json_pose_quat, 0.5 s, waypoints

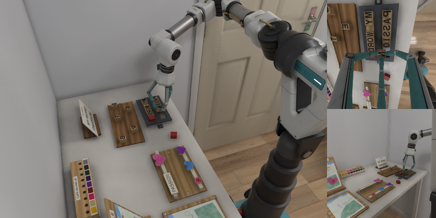R 384 -421 66, 14 0 -99, -87 47 -13, 22, tips 0 -21 200, 17 11 200, -9 6 200. Base. Camera 655 490 892, -23 -72 -66, -95 30 0
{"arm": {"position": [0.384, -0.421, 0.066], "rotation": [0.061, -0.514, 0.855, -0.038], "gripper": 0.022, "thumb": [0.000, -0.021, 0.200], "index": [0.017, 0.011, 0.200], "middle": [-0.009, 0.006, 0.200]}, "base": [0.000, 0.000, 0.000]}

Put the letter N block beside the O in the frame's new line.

{"arm": {"position": [0.371, -0.421, 0.064], "rotation": [0.063, -0.517, 0.853, -0.037], "gripper": 0.007, "thumb": [0.000, -0.014, 0.199], "index": [0.009, 0.001, 0.196], "middle": [-0.010, 0.005, 0.199]}}
